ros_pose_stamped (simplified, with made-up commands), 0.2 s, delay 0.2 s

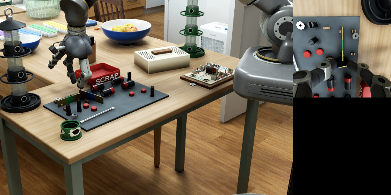R 703 126 850, 10 -6 -99, 88 -45 12, 21, tips 0 -24 175, 30 124 157, 0 21 178, -30 122 159. Base. Camera -20 1280 1403, 34 -84 -42, -93 -37 1
pose: {position: {x: 0.7030, y: 0.1256, z: 0.8502}, orientation: {x: 0.852, y: 0.520, z: 0.028, w: 0.052}}
gripper: {position: 0.0215}
thumb: {thumb_x: 0.0000, thumb_y: -0.0235, thumb_z: 0.1755}
index: {index_x: 0.0303, index_y: 0.1244, index_z: 0.1569}
middle: {middle_x: 0.0000, middle_y: 0.0212, middle_z: 0.1782}
ring: {ring_x: -0.0303, ring_y: 0.1221, ring_z: 0.1594}
base: {forward: 0.0000, left: 0.0000, turn_left: 0.000}

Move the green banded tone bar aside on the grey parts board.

pose: {position: {x: 0.7180, y: 0.1419, z: 0.8267}, orientation: {x: 0.838, y: 0.541, z: 0.036, w: 0.057}}
thumb: {thumb_x: 0.0000, thumb_y: -0.0237, thumb_z: 0.1754}
index: {index_x: 0.0303, index_y: 0.1245, index_z: 0.1568}
middle: {middle_x: 0.0000, middle_y: 0.0207, middle_z: 0.1782}
ring: {ring_x: -0.0303, ring_y: 0.1254, ring_z: 0.1561}
